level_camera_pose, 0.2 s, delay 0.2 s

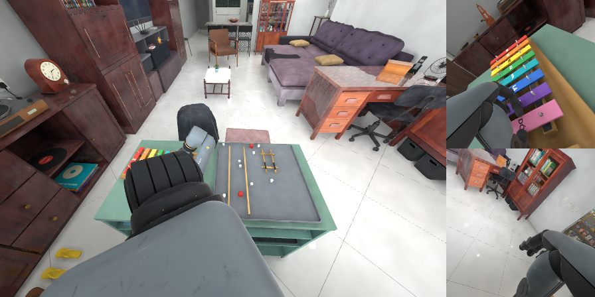R 488 212 -390, 0 100 0, 88 0 47, 96, tips 17 -13 122, 29 106 123, 6 107 125, -18 107 121. L -207 641 508, 9 100 -2, 99 -9 10, 10, tips 17 -27 108, 25 -62 109, 6 -44 64, -14 -43 58. Base. Head 62 46. Camera 681, 0 72 70, 100 0 0
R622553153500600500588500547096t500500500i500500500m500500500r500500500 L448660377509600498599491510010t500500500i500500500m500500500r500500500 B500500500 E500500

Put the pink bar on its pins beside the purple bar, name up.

L448660377510600498599491510013t500502500i500498500
